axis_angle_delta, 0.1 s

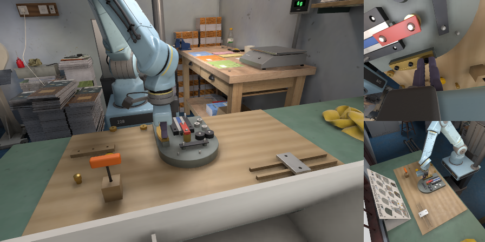R 526 100 76, 0 0 -100, 99 -12 0, 8. Camera 1021 46 349, -88 19 -44, 23 97 -4

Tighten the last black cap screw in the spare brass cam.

position: 0.1 0.1 0.0; rotation: 0.00 0.00 -1.00 28.4; gripper: 0.0
